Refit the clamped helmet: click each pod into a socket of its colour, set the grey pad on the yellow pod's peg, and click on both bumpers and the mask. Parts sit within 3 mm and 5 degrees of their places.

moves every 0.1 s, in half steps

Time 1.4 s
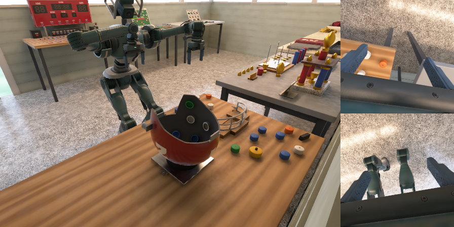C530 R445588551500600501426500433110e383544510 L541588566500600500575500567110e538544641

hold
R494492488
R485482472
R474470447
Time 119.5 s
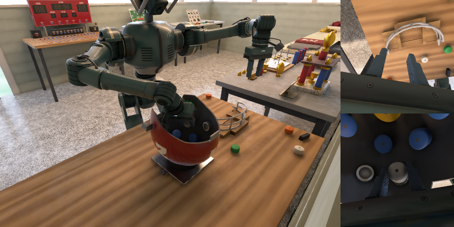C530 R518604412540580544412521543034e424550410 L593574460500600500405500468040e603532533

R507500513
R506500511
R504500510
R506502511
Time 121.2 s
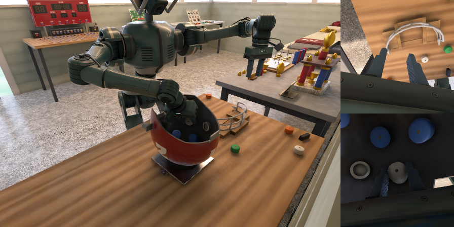C530 R520605415540581543412520543034e426549410 L593574460500600500405500468040e603532533

hold
hold
hold
R499500499501500499510
R499500499501500499506
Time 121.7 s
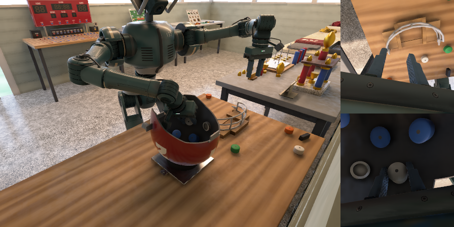C530 R520605415540580544412521543040e425549410 L593574460500600500405500468040e603532533

hold
hold
hold
hold
R490498482500500500514
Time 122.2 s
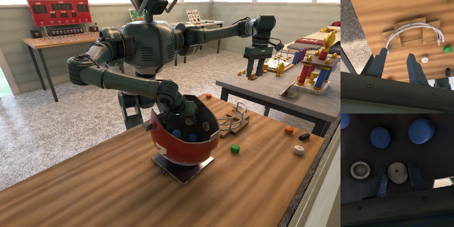C530 R519605415541580544412521543040e425549410 L593574460500600500405500469040e603532533

R482492466496496499500
R484468471481486490500
R487440485469474481500
R484416496463468475500
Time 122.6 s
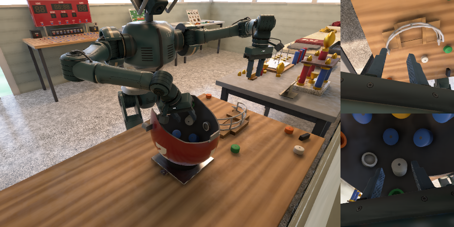C530 R516595410543583536410536526054e421546410 L593574460500600500405500469040e603532533

R479406505463466472500
R473406522461460468500
R472420543461456465500e435476515
R479450571460450467500
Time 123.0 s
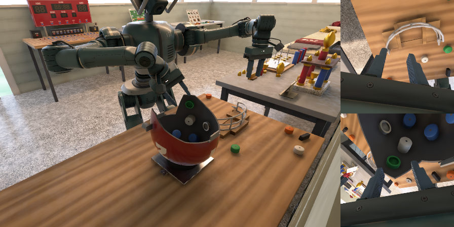C530 R510576416555580526421559484054e407540412 L593574460500600500405500468040e603532533

R489484592460446470500
R502518596460444472500
R513542596461442474500
R527560593460442472500
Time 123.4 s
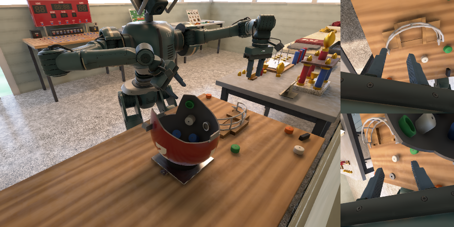C530 R511582438560575527452561436054e403543413 L593574460500600500405500468040e603532533

R540574588458442471500e544534487
R547582578460442472500
R549586573460442472500
R553590568460444470500
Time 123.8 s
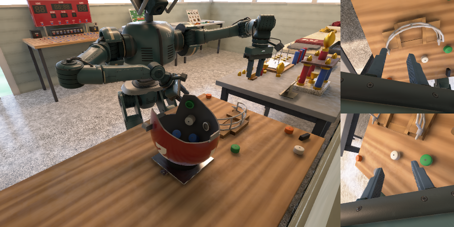C530 R522600455564570531500541409054e415552411 L593574460500600500405500469040e603532533

R556590563460446470500
R556590557460448470500e575552506
R555584550461454471500e582526507
R543566536470466476500e574504507
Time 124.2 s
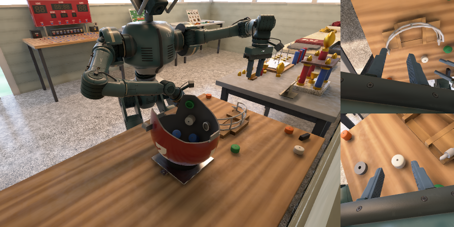C530 R533619468567565536541509409054e432563411 L593574460500600500405500469040e603532533

R530544521479476485500e552496506
R516524510489488492500e527498504
Re507502501
hold
